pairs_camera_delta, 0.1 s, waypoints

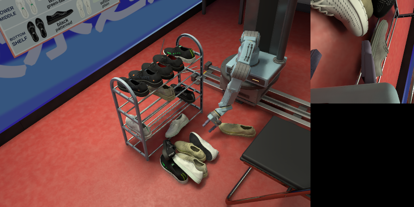R 339 151 1966, -71 69 11, -61 -53 -59, 72. Base. Camera 1593, -10 -73 -67

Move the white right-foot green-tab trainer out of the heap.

position x=-19 y=+25 z=-24 rotation rx=+11.3 ry=+3.0 rz=-13.4 | base forward=+0 left=+0 turn_left=+0.0
